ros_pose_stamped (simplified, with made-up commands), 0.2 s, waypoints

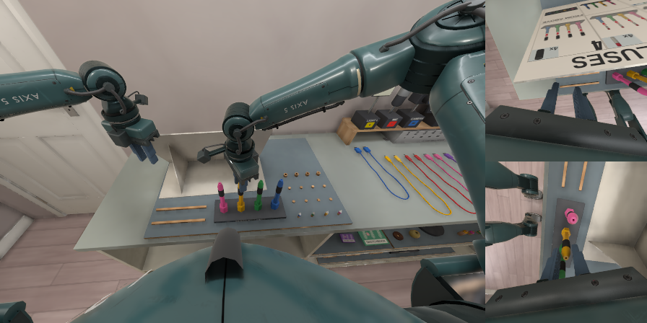R 395 -22 170, 0 0 -100, 93 38 0, 23. L 462 239 233, 1 1 -100, -36 -93 -1, 28. Base. Head -4 46. Camera 110 -6 556, 70 -5 -71, -8 -100 0
right_pose: {position: {x: 0.3951, y: -0.0220, z: 0.1705}, orientation: {x: 0.557, y: 0.830, z: -0.001, w: 0.001}}
right_gripper: {position: 0.0229}
left_pose: {position: {x: 0.4624, y: 0.2386, z: 0.2328}, orientation: {x: -0.983, y: 0.183, z: -0.004, w: 0.004}}
left_gripper: {position: 0.0284}
base: {forward: 0.0000, left: 0.0000, turn_left: 0.000}
head: {pan: -0.077, tilt: 0.795}

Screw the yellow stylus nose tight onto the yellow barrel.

right_pose: {position: {x: 0.3953, y: -0.0227, z: 0.1702}, orientation: {x: 0.346, y: 0.938, z: -0.001, w: 0.002}}
left_pose: {position: {x: 0.4625, y: 0.2385, z: 0.2326}, orientation: {x: -0.983, y: 0.183, z: -0.003, w: 0.004}}
head: {pan: -0.075, tilt: 0.795}
